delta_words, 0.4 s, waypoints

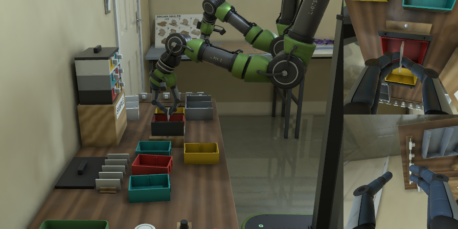R 121 327 1666, -25 97 1, -7 -1 -100, 36, tips 0 -27 145, 12 26 147, -12 26 147. L -24 433 1203, 13 99 6, -99 12 8, 0, tips 0 8 143, 12 -7 146, -12 -6 146. Base. Camera 542, -1 35 94, 100 3 0

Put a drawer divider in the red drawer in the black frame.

R right 0 close 1t500500500i500500500m500500500 L left 2 down 4 near 3 tipaway 3 open 1t500474484i500522487m500526484 B500500500
